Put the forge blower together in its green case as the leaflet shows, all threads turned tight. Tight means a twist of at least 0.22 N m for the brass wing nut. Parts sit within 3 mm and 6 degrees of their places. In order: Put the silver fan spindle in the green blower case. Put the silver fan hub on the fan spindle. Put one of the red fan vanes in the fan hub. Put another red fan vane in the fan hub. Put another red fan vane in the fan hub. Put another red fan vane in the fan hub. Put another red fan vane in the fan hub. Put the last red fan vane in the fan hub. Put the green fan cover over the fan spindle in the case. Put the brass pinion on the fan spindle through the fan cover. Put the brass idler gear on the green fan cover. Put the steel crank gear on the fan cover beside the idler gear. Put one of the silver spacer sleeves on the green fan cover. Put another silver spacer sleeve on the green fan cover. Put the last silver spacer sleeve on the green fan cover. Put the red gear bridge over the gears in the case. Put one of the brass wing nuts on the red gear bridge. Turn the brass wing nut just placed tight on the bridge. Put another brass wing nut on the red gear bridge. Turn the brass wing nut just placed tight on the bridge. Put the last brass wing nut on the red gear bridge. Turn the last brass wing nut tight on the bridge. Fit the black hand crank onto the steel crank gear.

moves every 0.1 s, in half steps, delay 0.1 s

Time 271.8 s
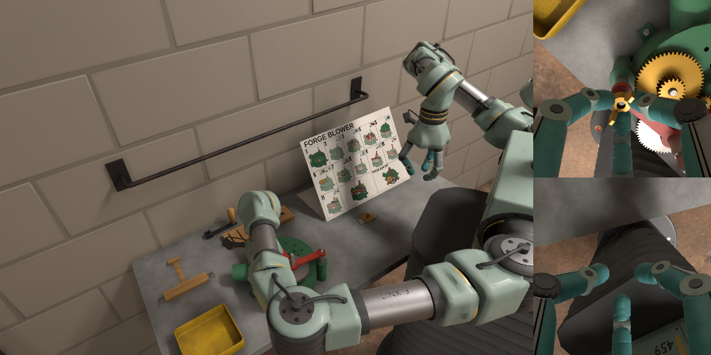C536 R592636439500600500598500479029t500477646i520511646m480511646e610587506 L486681396497600500463499593013t500515646i513491646m489494646e507623328

L500506500500500494500
L501506502500500492500
hold
hold
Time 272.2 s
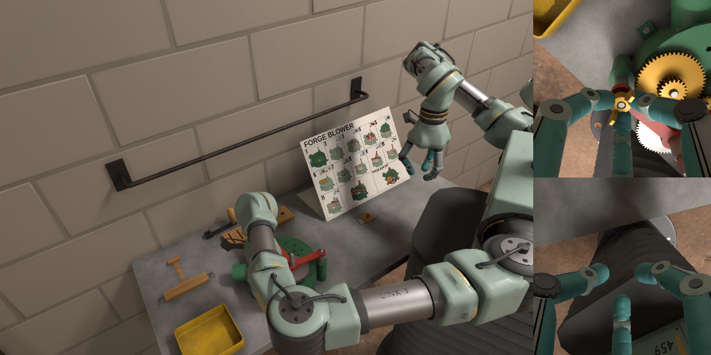C536 R592636439500600500598500479029t500477646i520511646m480511646e610587506 L486682396500600499463500593013t500515646i513491646m489494646e507624328

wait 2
Lt500497499i496503499m503502499
Lt500501500i499500500m501500500
Lt500502500i501499500m499499500
Lt500503500i502499500m497499500
Lt500503500i503498500m496498500
L502498499t500508500i508496500m490494500
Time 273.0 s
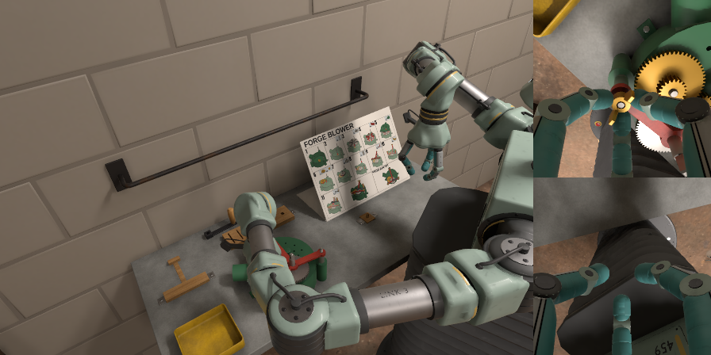C536 R592636439500600500598500479029t500477646i520511646m480511646e610587506 L486682396501600499463501593017t500517646i515490646m488493647e507624329

Lt500512500i511495500m487492500
hold
hold
hold
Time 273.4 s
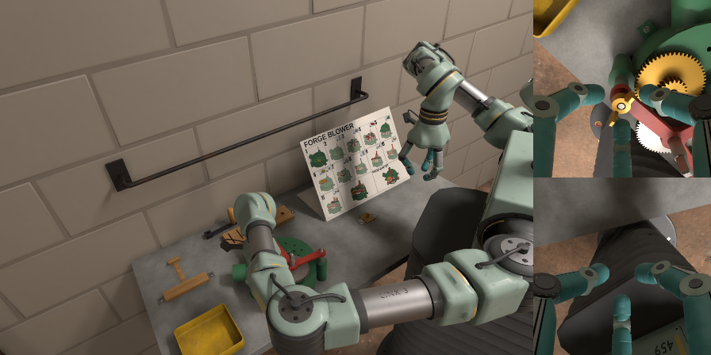C536 R592636439500600500598500479029t500477646i520511646m480511646e610587506 L486682396501600499463501593040t500528646i524486646m476486647e507624329

L508496493
L522492483501500502500t500501500
L535490472
L547490469
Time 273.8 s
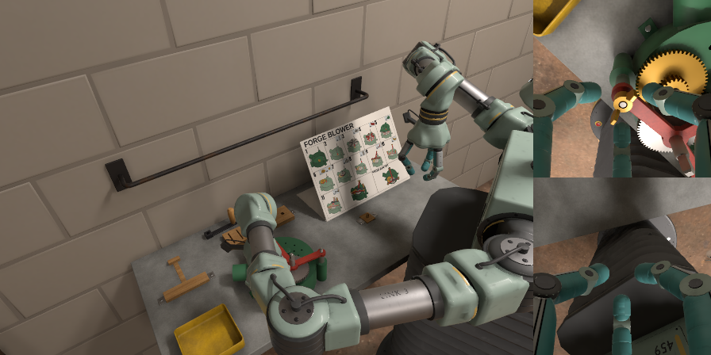C536 R592636439500600500598500479029t500477646i520511646m480511646e610587506 L487682395500600499463501593045t500530646i526485646m474485647e507624328

L545492463
L532496454
L509498449
L484498450
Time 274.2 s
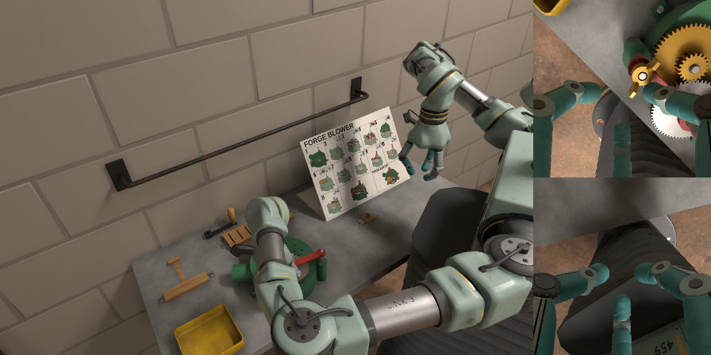C536 R592636439500600500598500479029t500477646i520511646m480511646e610587506 L493681389499600500463500593045t500531646i526485646m474484647e509624321

L464498465
L449498485t500498500
L449498510
L458498534
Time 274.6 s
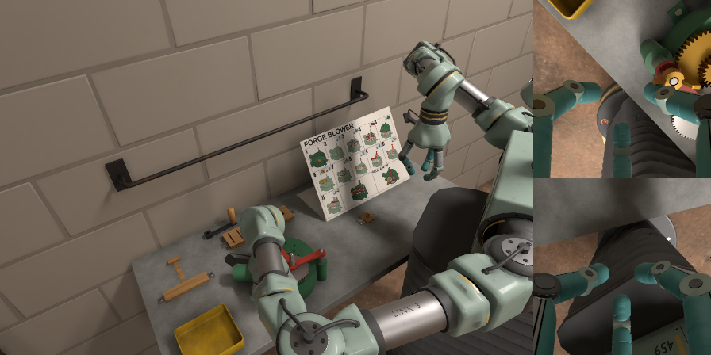C536 R592636439500600500598500479029t500477646i520511646m480511646e610587506 L489682383500600500464500593045t500531646i526485646m474484647e511623316

L480498550t500501501
L505498555t500502501
L531498547t500504501
L551498530t500505501
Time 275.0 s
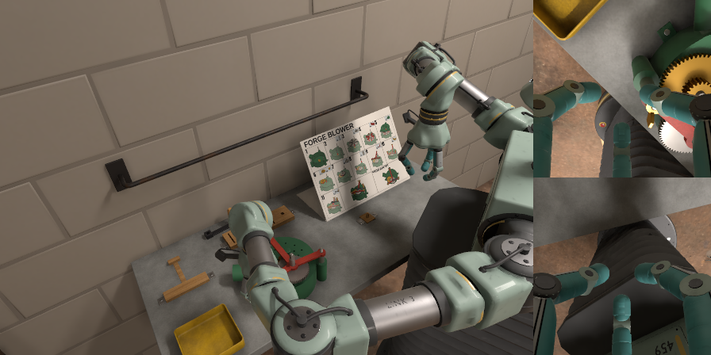C536 R592636439500600500598500479029t500477646i520511646m480511646e610587506 L484682389500600500463500593043t500527646i526485646m474484647e509623323

L560498504t500504501
L557496480500500500500
L539496458
L517498447
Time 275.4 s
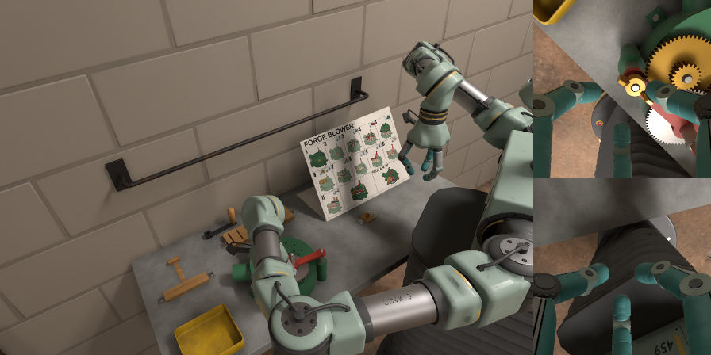C536 R592636439500600500598500479029t500477646i520511646m480511646e610587506 L491682391499600500463500593048t500534648i526485646m474484647e508624323

L490498449t500496499
L466498458t500494499
L452498480
L445498507t500495499
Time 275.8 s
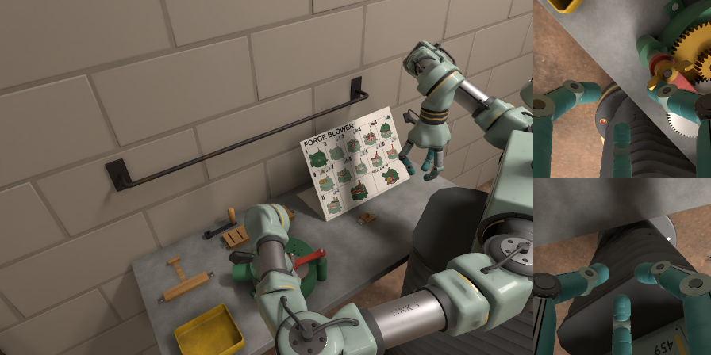C536 R592636439500600500598500479029t500477646i520511646m480511646e610587506 L492682384500600500463500593047t500534648i526485646m474484647e511624316

L455498531t500497499
L476498550
L500498554t500502500
L528498550t500504501
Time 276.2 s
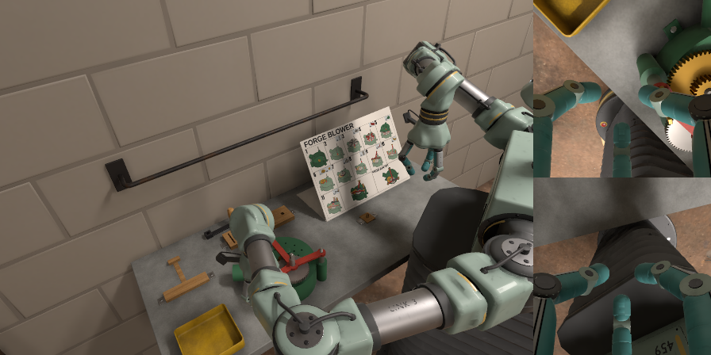C536 R592636439500600500598500479029t500477646i520511646m480511646e610587506 L484682386500600500463500593042t500525645i526485646m474484647e509623320

L546498532t500506501
L561498508t500506502
L560498483t500504501
L546498460
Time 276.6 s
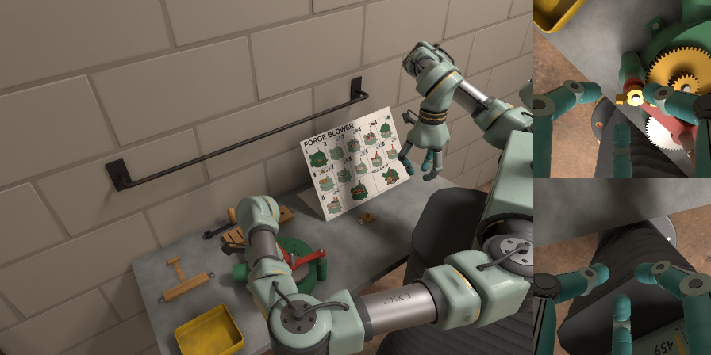C536 R592636439500600500598500479029t500477646i520511646m480511646e610587506 L489682392499600500463500593046t500531646i526485646m474484647e508623324

L521498447
L493498445t500497499
L470498457t500495499
L451498478t500494499
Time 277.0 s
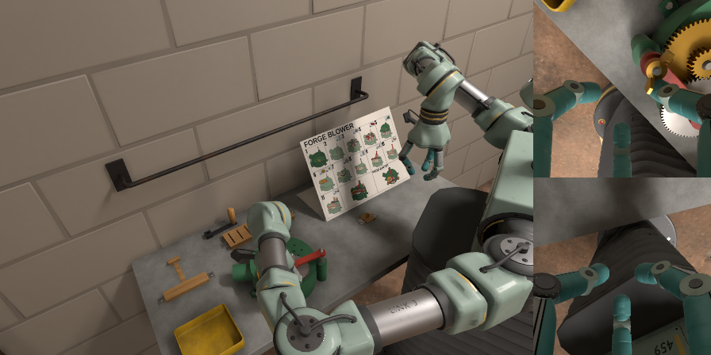C536 R592636439500600500598500479029t500477646i520511646m480511646e610587506 L493682386499600500463500593049t500536647i526485646m474484647e510624317

L446498502t500494499
L452498528
L473498546
L498498555t500502501
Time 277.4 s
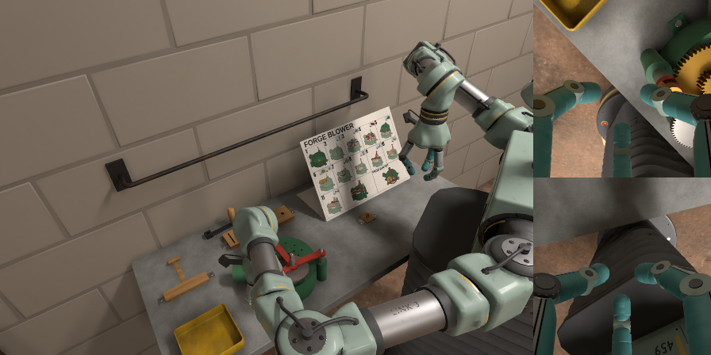C536 R592636439500600500598500479029t500477646i520511646m480511646e610587506 L486682384500600500463500593043t500527646i526485646m474484647e510623318

L524498549t500504501
L545498536t500505501
L559498513t500506501
L561498487t500504501
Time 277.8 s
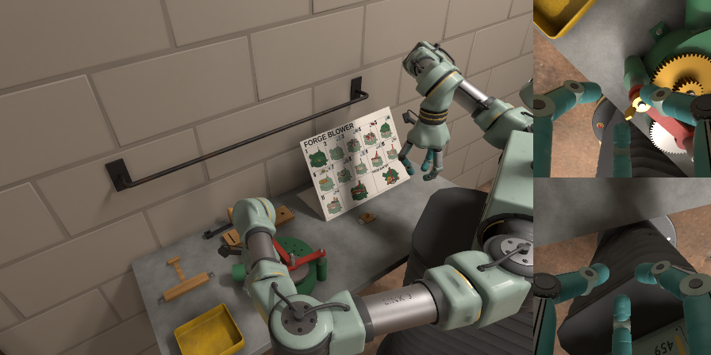C536 R592636439500600500598500479029t500477646i520511646m480511646e610587506 L486682391499600500463500593044t500529646i526485646m474484647e508623324

L547498464
L526498448t500499500
L498498446t500496500
L471498455t500495499
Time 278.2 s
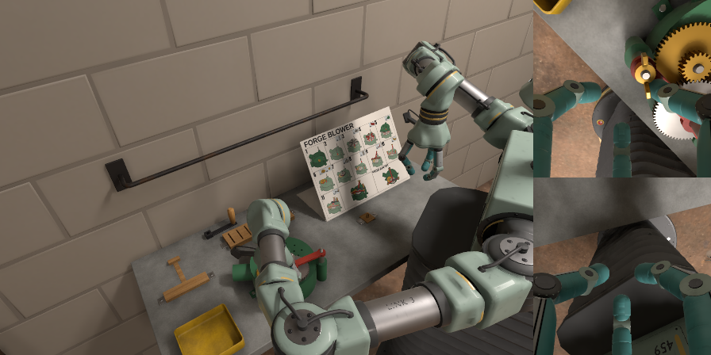C536 R592636439500600500598500479029t500477646i520511646m480511646e610587506 L493682388499600500463500593049t500536648i526485646m474484647e509624320

L454498473t500494499
L445498498t500494499
L453498523t500496499
L468498546
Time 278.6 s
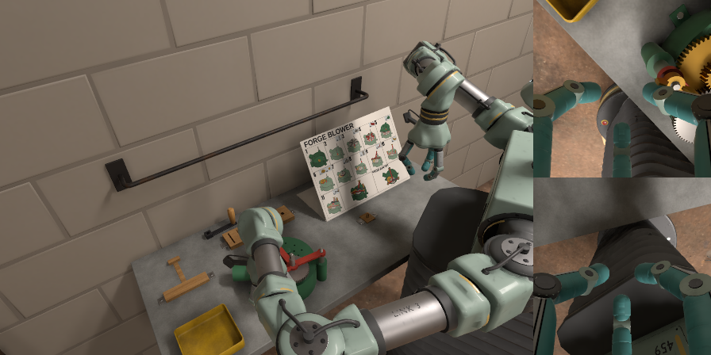C536 R592636439500600500598500479029t500477646i520511646m480511646e610587506 L488682383500600500463500593044t500529647i526485646m474484647e510624316

L494498554t500502500
L521498552t500504501
L541498537t500505501
L557498516t500506502
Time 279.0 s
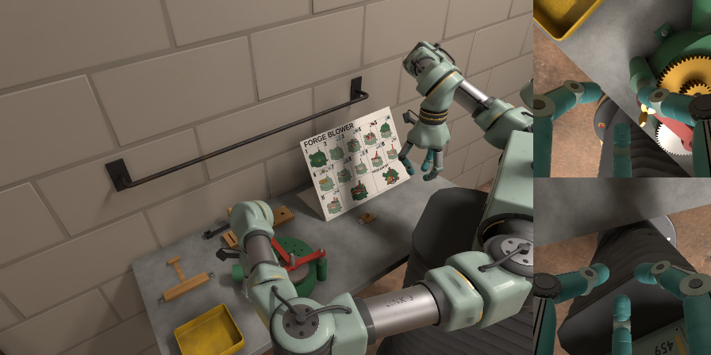C536 R592636439500600500598500479029t500477646i520511646m480511646e610587506 L485683390500600500463500593042t500526645i526485646m474484647e508623323

L560498490t500504501
L548498466t500502501
L531498459
L516498470t500497499
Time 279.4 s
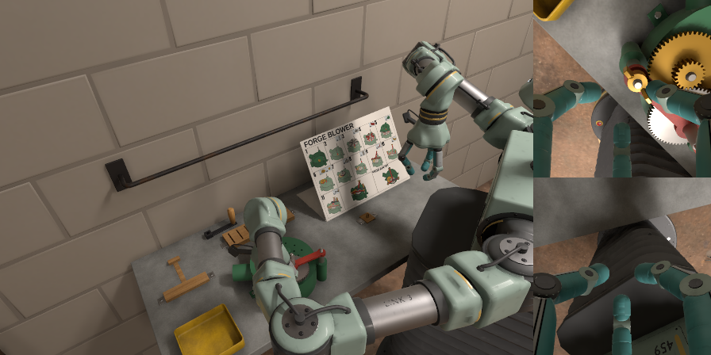C536 R592636439500600500598500479029t500477646i520511646m480511646e610587506 L492683391499600500463500593048t500535648i526485646m474484647e509624322

L506498492t500495499
L503496516t500494498
L497496530
L487496538t500495499
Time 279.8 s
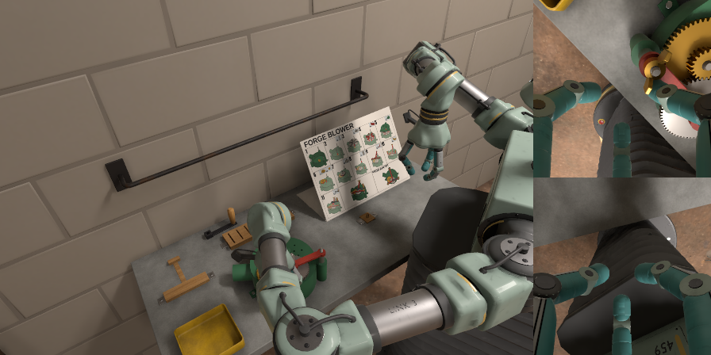C536 R592636439500600500598500479029t500477646i520511646m480511646e610587506 L494683388500600500463500593047t500533647i526485646m474484647e510624319

L469494541t500499500
L452494547t500501500
L451492543
L466494532
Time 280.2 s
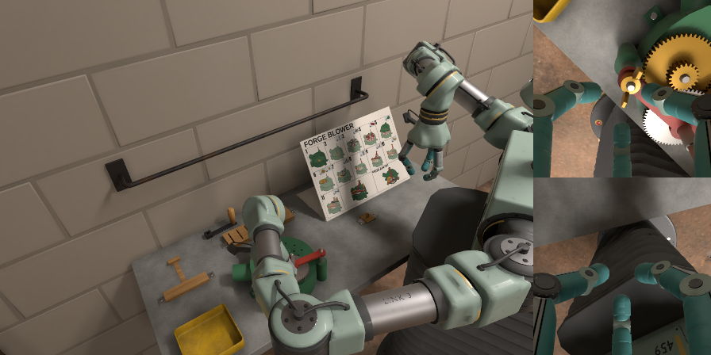C536 R592636439500600500598500479029t500477646i520511646m480511646e610587506 L490682394500600500463500593045t500530646i526485646m474484647e508624326

hold
L495496506
hold
hold
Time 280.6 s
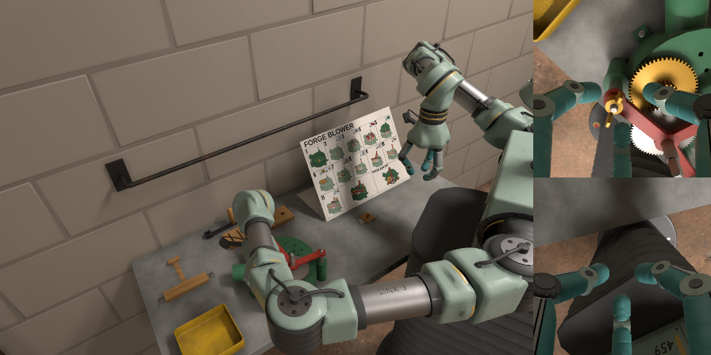C536 R592636439500600500598500479029t500477646i520511646m480511646e610587506 L485682398500600500463500593045t500531646i526485646m474484647e507623331

hold
Lt500493500i493504500m507504500
L503496501t500497500i498501499m503502499
L503496501502504499500t500492498i489507496m512507496
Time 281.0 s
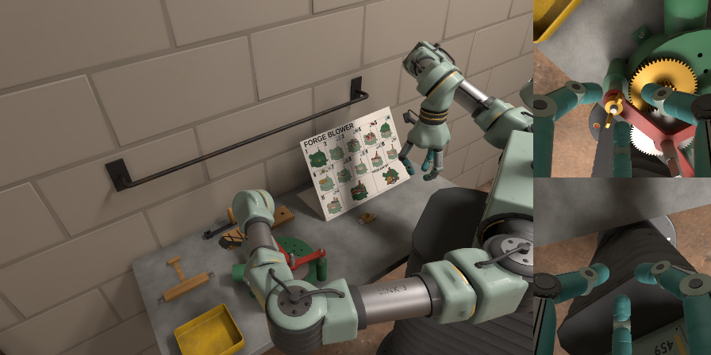C536 R592636439500600500598500479029t500477646i520511646m480511646e610587506 L485682398500600500463500593039t500527646i524486646m476486647e507623331

L503494501502510499500t500496500i497502500m504503500
L504496501503518501500t500497501m502501501
L504496501501526502500t500498501i500500502m501500502
L506496500500534500500t500497501i498501501
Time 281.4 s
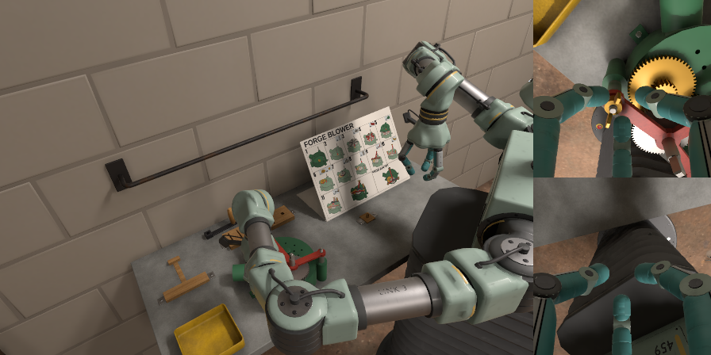C536 R592636439500600500598500479029t500477646i520511646m480511646e610587506 L485682398500600501468499595028t500523646i520489646m481489646e507623331

L506496500500542500500t500492497i490506496m510506495
L507496502500552500500t500498500i498501500m501501500
L508498500500562500500
L508498500500572500500i502499502m496498503
